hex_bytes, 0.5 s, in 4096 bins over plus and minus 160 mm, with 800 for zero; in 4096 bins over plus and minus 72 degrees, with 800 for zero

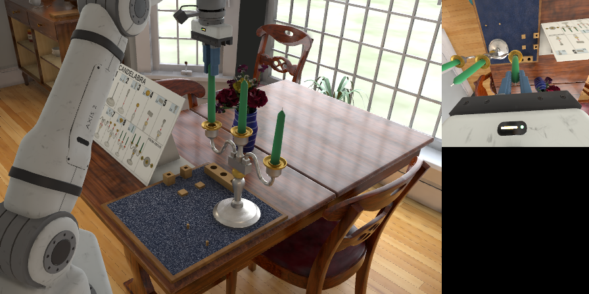R -14 379 1075, 2 100 -2, -63 3 77, 16. Base. Camera 787, 1 49 87, 100 -3 0

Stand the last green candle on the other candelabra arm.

807801989800800800FFF800800800
